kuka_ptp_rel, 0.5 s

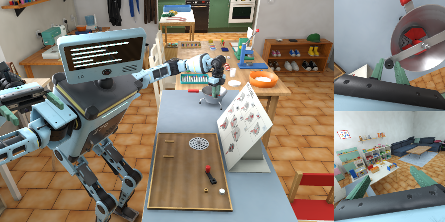R joints 92 92 19 134 84 -91 -139, 340 -418 492, 98 -13 -17, -12 -99 9, 110. L joints 99 84 -50 86 -94 105 167, 440 604 122, 0 0 -100, 24 97 0, 30. Torso joints 304. Base. Camera 941 -700 823, -48 71 -51, 84 54 -3

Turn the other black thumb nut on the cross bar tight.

R: PTP_REL {A1 -0.02, A2 0.05, A3 0.00, A4 0.00, A5 0.02, A6 0.05, A7 0.02}
L: PTP_REL {A1 -0.01, A2 0.02, A3 0.04, A4 0.04, A5 -0.05, A6 -0.04, A7 0.54}
L: GRIP(20.9)
